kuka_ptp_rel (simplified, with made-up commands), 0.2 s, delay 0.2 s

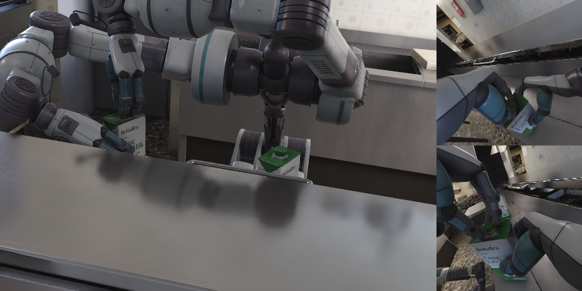R joints -18 107 51 101 160 -77 -24, 576 -318 119, -65 45 -62, 57 82 0, 55, tips 22 19 153, 30 93 155, 6 96 154. L joints 160 -13 -90 86 98 -112 136, 560 -310 215, 1 -2 -100, -73 -69 1, 19, tips 21 -37 153, 30 -76 154, 5 -75 154. Torso joints 275. Camera 1692 129 689, -89 -16 -42, -21 97 8

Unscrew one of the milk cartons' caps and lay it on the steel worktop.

R: PTP_REL {A1 -0.05, A2 -0.02, A3 -0.02, A4 -0.09, A5 0.03, A6 -0.07, A7 -0.10}
R: GRIP(40.7)
L: PTP_REL {A1 0.45, A2 -0.13, A3 0.49, A4 -0.78, A5 0.13, A6 -0.58, A7 -0.65}
L: GRIP(4.0)
